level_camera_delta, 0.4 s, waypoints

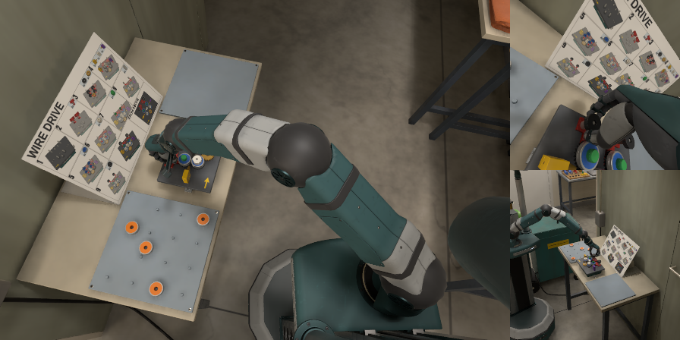R -221 876 407, 14 99 -1, -87 12 47, 22, tips 11 28 124, 25 64 125, 6 67 125. Base. Camera 1827, 4 92 39, 100 -5 0

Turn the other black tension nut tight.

R500498502488528509483t510531488i497485494m499485494 B500500500
